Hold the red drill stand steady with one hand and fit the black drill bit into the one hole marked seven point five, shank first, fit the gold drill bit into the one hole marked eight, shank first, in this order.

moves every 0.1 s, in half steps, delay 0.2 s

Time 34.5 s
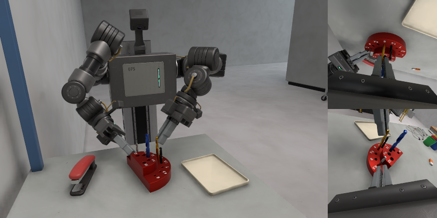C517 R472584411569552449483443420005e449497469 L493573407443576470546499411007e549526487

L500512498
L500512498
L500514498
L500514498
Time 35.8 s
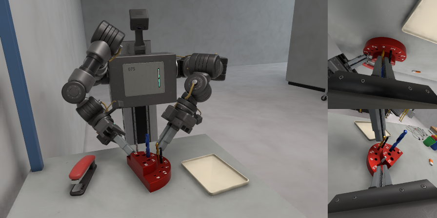C517 R472584411569552449483443420005e449497469 L493578407443576470546500411013e550530486

R500506500 L502494498
R498502500 L506486501
R494496503 L512472503
R487486510502500502540 L517460506500500500540
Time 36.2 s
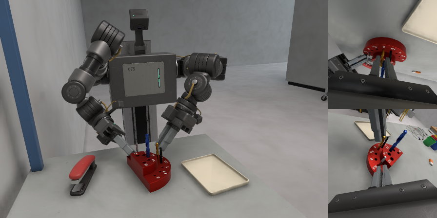C517 R472584411569552449483443419005e449497469 L493577407443576471546500411014e549529486

R471472521502500502540 L523446511500500500540
R456462533500500500540 L530436518500500500540
R438460545500500500536e431446501 L541426523500498498534
R429458552e415440501 L547424524e539446523
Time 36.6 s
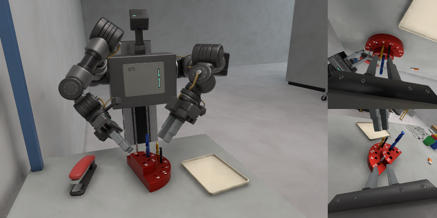C517 R469580413568553449484444419031e448494470 L497569408443576470546500411033e552525487

R429460552e417446504 L549426524500498498500e539440527
R438466547e425452507 L543436526502498498500e535440529
R453476534e431460507 L536454521502498498500
R471484523e445470507 L525468513
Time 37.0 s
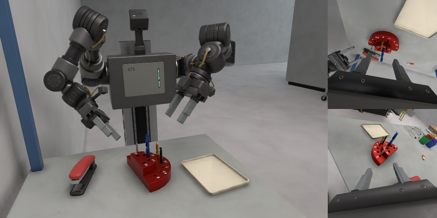C517 R455573423568553449483444419060e434484471 L505555412444577470547500412060e559515491

R484492512e469484506 L513484506
hold
hold
hold
